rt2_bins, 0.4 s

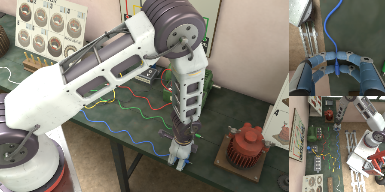R 650 -33 -1, 0 0 -100, 80 61 0, 0, tips 18 -9 132, 18 6 132, -18 14 131, -18 -12 131. Base. Camera 344 -444 965, 25 60 -76, 91 -41 -2

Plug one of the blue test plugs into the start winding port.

0 129 129 142 128 128 128 255 128 139 119 128 112 113 128 111 114 128 145 115 128 128 128
